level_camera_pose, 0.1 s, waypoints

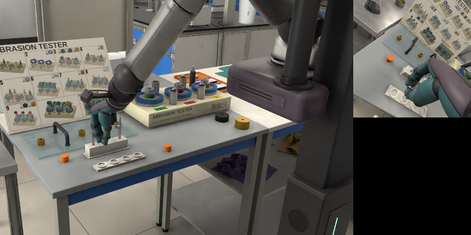R -183 495 1003, 0 100 0, -62 0 78, 8, tips 15 31 124, 23 50 124, 6 58 125, -10 42 56, -22 42 51. Base. Camera 584, 2 39 92, 100 -6 0
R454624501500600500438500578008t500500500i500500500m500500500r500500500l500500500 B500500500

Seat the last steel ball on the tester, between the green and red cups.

R459613513501600500438500579000t500508498i500498499m500494497r500502499
